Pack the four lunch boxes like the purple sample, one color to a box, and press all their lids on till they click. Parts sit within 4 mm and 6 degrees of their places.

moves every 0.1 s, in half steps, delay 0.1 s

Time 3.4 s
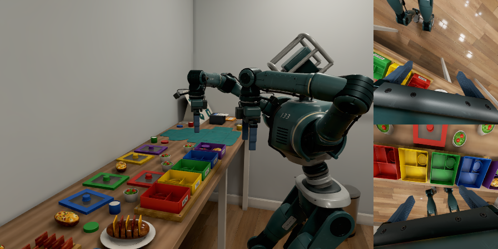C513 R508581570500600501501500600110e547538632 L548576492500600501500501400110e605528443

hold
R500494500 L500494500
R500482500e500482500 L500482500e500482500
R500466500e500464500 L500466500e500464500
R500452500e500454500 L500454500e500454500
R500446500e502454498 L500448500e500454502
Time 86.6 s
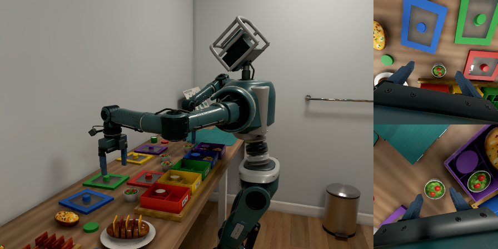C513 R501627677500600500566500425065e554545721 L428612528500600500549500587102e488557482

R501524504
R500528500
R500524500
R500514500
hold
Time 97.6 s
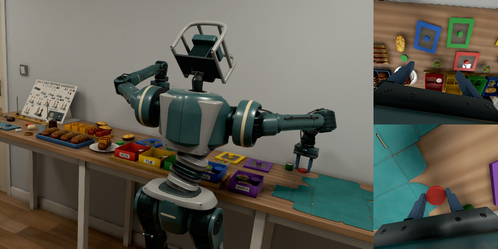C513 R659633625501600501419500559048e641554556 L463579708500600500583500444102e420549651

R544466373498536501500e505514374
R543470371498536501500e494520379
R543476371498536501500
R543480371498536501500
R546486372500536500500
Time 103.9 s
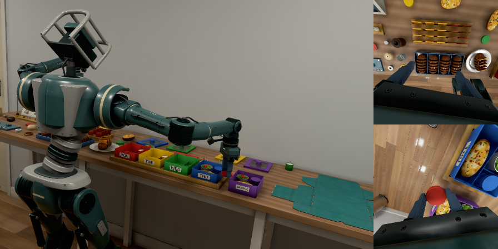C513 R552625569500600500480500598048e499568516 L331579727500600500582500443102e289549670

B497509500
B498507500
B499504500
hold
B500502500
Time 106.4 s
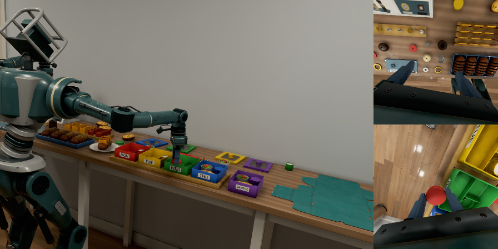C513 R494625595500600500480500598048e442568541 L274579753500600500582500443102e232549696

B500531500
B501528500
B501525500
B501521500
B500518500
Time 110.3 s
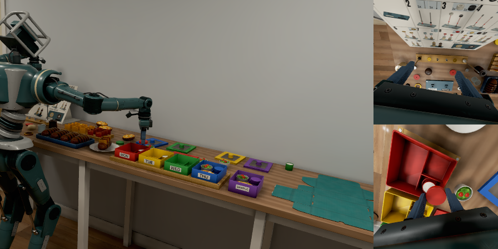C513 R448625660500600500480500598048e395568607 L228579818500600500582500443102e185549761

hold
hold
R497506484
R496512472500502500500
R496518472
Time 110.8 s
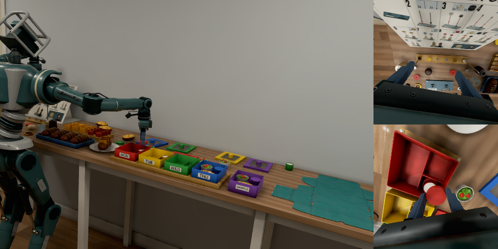C513 R448626658500600500480500598048e394569606 L228579818500600500582500443102e185549761

R499522482
R499528490
R499530496
R500526500
R501518502
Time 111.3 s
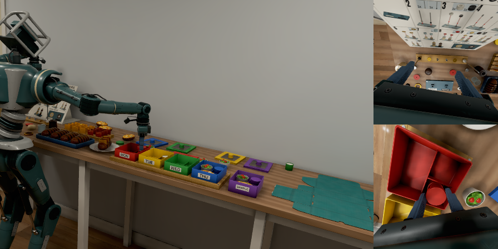C513 R447633654500600500481500598048e393570604 L228579818500600500582500443102e185549761

R500512500
R500508500
R500508500
R500508500
R500510500
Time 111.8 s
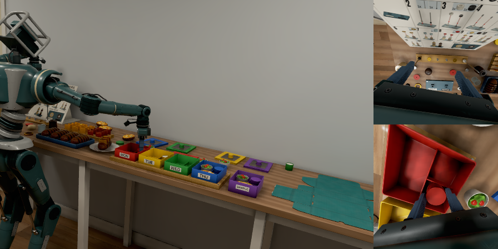C513 R447636654500600500481500598048e393569604 L228579818500600500582500443102e185549761

R500514500
R500516500
R500518500
R500522500
R500524500e501508502
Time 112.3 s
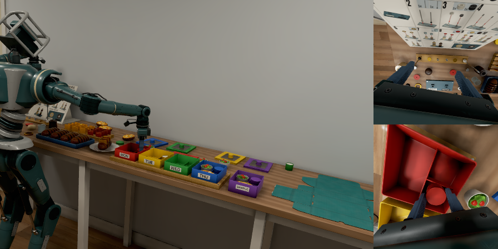C513 R447636654501600500481500598048e393569604 L228579818500600500582500443102e185549761

hold
hold
R499514498
R499504498
hold
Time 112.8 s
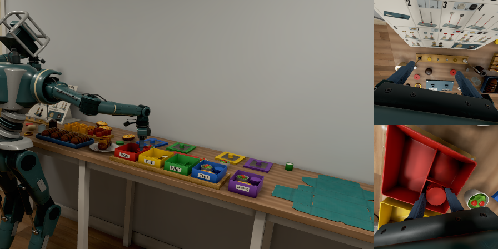C513 R447636654501600500481500598048e393570604 L228579818500600500582500443102e185549761

R500502500
hold
hold
R500502500499500502510
R499502498501500502505
R500502500500500500500
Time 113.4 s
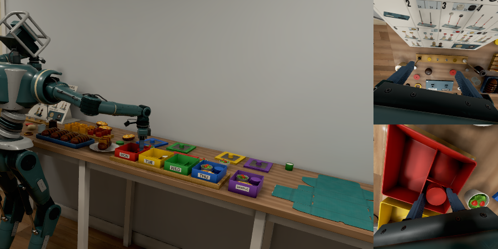C513 R448636654500600500481500598057e393570604 L228579818500600500582500443102e185549761

hold
R498494501
R500486500
R500476500
R500466500
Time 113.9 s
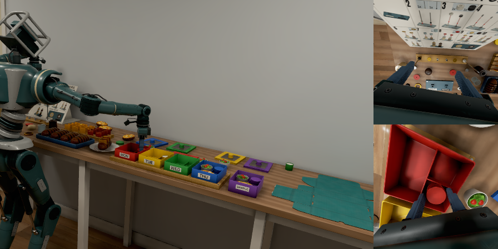C513 R447634654500600500481500598053e393570604 L228579818500600500582500443102e185549761

R487462514
R466462539500496500500
R440466565501492498500e504502505
R421472586501492496500e507500510
R412478597501492496500e517492524
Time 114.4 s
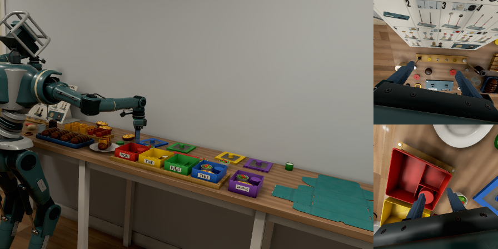C513 R440625662501600500478500598053e393569604 L228579818500600500582500443102e185549761

R407482602501490498500e525484536
R408486600501490498500
R407488602501490498500
R406492600501492498500
R407492602501492498500
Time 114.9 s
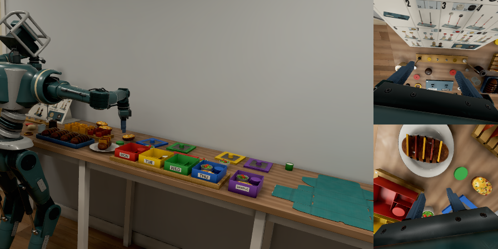C513 R414620692506600501469501595053e400564615 L228579818500600500582500443102e185549761

R407494602501490498500
R407496602503490497500
R407498602503490497500e512456628
R407500602501490498500e501458633
R409502604503492497500e488466637
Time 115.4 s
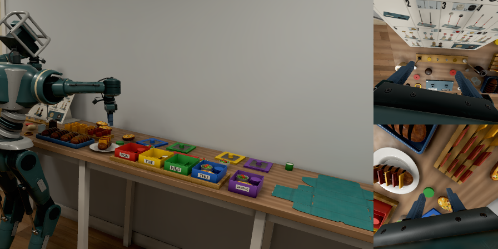C513 R391619717509600503461501592053e407552644 L228579818500600500582500443102e185549761

R409506602503492497500e476474632
R407508602503490497500e464486633
R407510602503490497500e452492629
R409514602503490497500e443498619
R409518604503490497500e430506616
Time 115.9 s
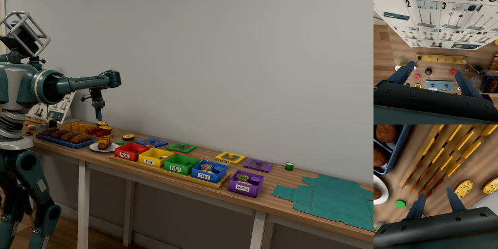C513 R364621747513599506453500588053e399546681 L228579818500600500582500443102e185549761

R409522602503490497500
R411526601503490497500
R412532599503490497500
R414540598505490496500
R421544592505490496500
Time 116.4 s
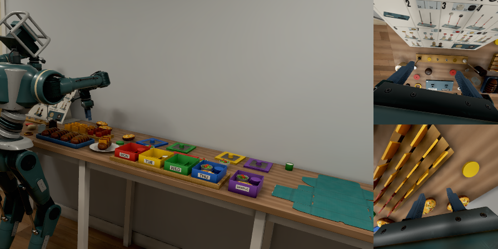C513 R340628774515598509445501584053e377551710 L228579818500600500582500443102e185549761

R433544578503492497500
R452538558504494499500
R473526537504496499500
R489514520
R498506509
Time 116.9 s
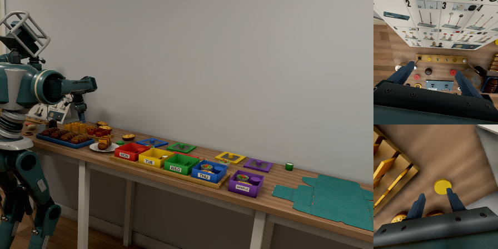C513 R325638790516598512441500581053e355562723 L228579818500600500582500443102e185549761

hold
hold
R500500500
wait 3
R495504510500500500507
R489510518
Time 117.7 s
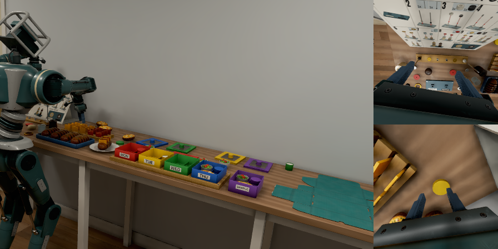C513 R325638791516598513441500580053e354563723 L228579818500600500582500443102e185549761

R487516514
R493520510
R497524505
R499522502
R500516500
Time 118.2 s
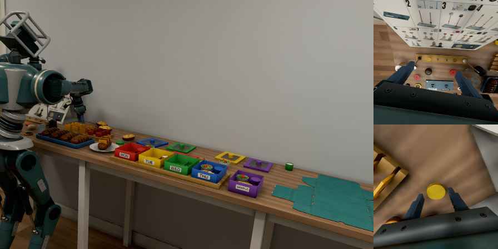C513 R323643794516598512441500580060e348567724 L228579818500600500582500443102e185549761

R500510500
hold
R500502500
hold
hold
R500500500500500500478
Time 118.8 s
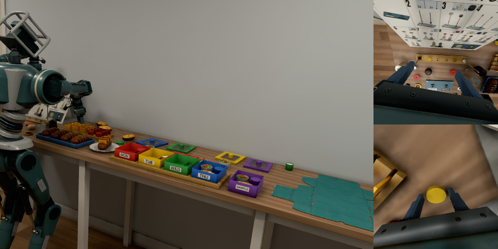C513 R323645794516598512441500580060e347568724 L228579818500600500582500443102e185549761

hold
hold
hold
hold
hold
R501490498
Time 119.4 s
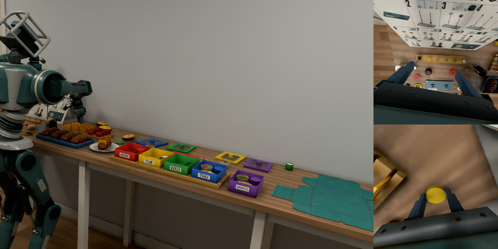C513 R323645794516598512441500580047e347568724 L228579818500600500582500443102e185549761

R505474494
R523456479500502500500
R551446452500504500500
R577446428498506501500
R589458413498508501500e610442443
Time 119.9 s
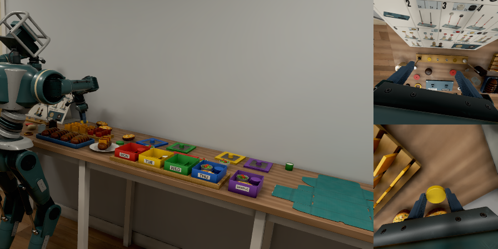C513 R330635787517598513442499582047e358561722 L228579818500600500582500443102e185549761

R596468407498508501500
R599474404498508499500
R599480404498508499500
R599482404498508501500
R599486404498508501500
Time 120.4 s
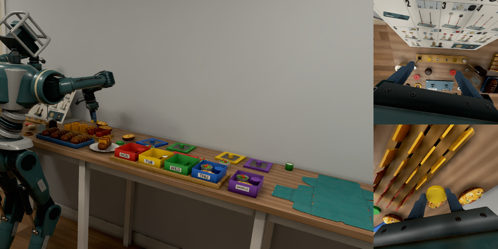C513 R356627762518598512448499585047e386549702 L228579818500600500582500443102e185549761

R599488404498508499500e568490391
R599490404498508499500e556490386
R599490404500508500500
R599492404500508500500
R598494407498508499500
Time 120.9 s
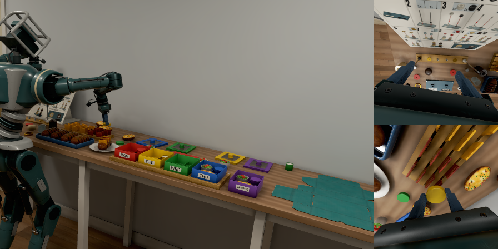C513 R380624739518598510454499589047e404547671 L228579818500600500582500443102e185549761

R598494407498508499500
R597494405499506498500
R597496405500506500500
R599496404500508500500
R600498406499508498500
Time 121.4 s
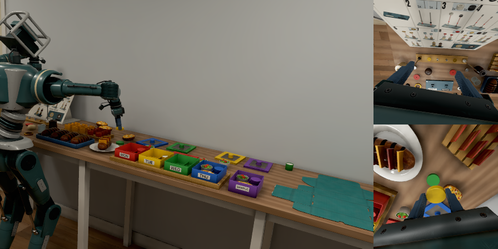C513 R408623710518598509460499592047e406556635 L228579818500600500582500443102e185549761

R600498406499508498500
R598498407499508498500
R598500407499508498500e467536439
R600500406499508498500e471534452
R598502407500508500500e477524465
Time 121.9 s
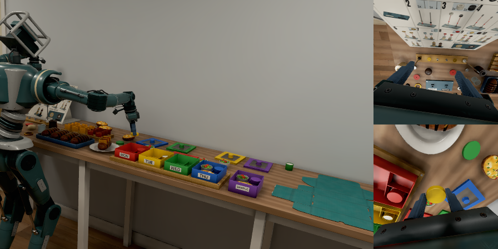C513 R435622685520598507467500595047e398566612 L228579818500600500582500443102e185549761

R598502407500508500500e483518476
R598502407499508498500e490512486
R598504407499506498500e496502495
R600506406499506498500e504496505
R592504415499508498500e508492512
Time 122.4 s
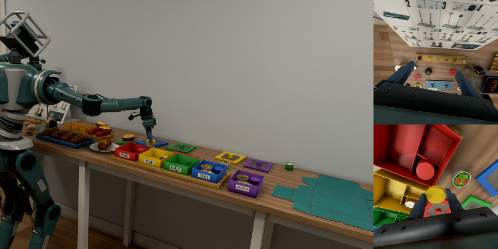C513 R461624659519598506474499596047e394570606 L228579818500600500582500443102e185549761

R579504427e514488521
R561502445497504497500e514486521
R540500467e511490518
R523500485499502498500
R511500495
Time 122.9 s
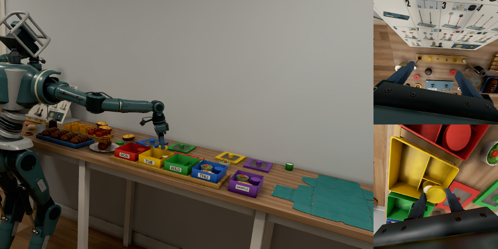C513 R477625643520598505478500598047e397568610 L228579818500600500582500443102e185549761

hold
hold
hold
hold
R510504491500502500500
R518510482500504500500
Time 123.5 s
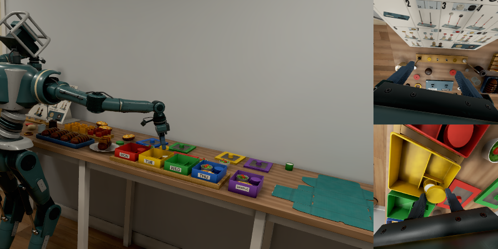C513 R478625642520598505478500598047e398567611 L228579818500600500582500443102e185549761

R516516483500504500500
R511522488
R506528492
R503530497
R500526500
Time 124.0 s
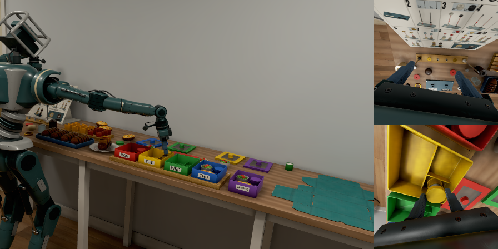C513 R481631639520598504480500598047e399566614 L228579818500600500582500443102e185549761

R500518500
R500514500e503490503
R500510500
R500508500
R501508502
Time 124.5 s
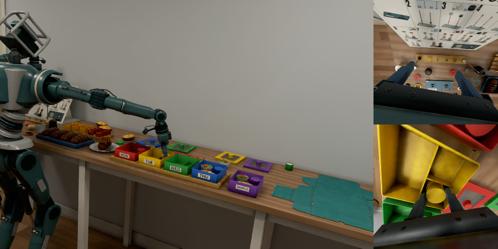C513 R481635639520598504480500598047e400564615 L228579818500600500582500443102e185549761

R500510500
R500512500
R500516500
R500520500
R500522500
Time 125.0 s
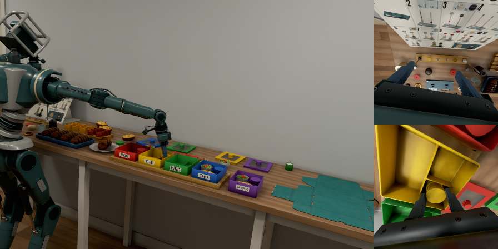C513 R481635639521598504480500598047e400564616 L228579818500600500582500443102e185549761

R500526500
hold
R500522500
R500514500
R500506500
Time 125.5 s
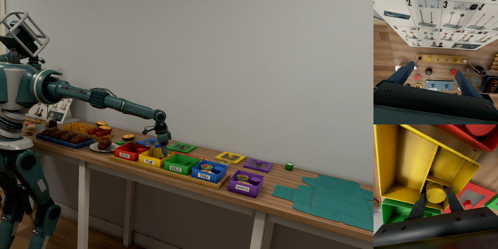C513 R481635639521598504480500598047e401564616 L228579818500600500582500443102e185549761

R500504500
hold
hold
R500500500
hold
hold
